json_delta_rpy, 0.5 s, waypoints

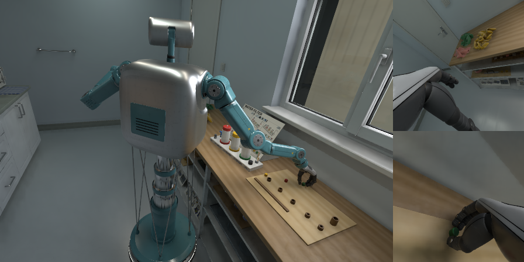R 263 -757 24, -1 0 -100, 28 -96 0, 24, tips 15 28 124, 24 66 125, 6 66 125. L 329 482 281, 0 0 -100, -100 0 0, 96, tips 15 12 123, 21 -106 124, 4 -106 125. Base. Camera -847 -486 741, 85 31 -43, 38 -92 8

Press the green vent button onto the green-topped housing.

{"right": {"position": {"x": -0.1, "y": 0.1, "z": -0.1}, "grip": 0.00, "thumb": {"thumb_x": 0.1, "thumb_y": 8.4, "thumb_z": 0.0}, "index": {"index_x": 0.0, "index_y": -9.5, "index_z": 0.1}, "middle": {"middle_x": 0.0, "middle_y": -9.5, "middle_z": 0.1}}, "left": {"position": {"x": 0.0, "y": 0.2, "z": 0.2}}}
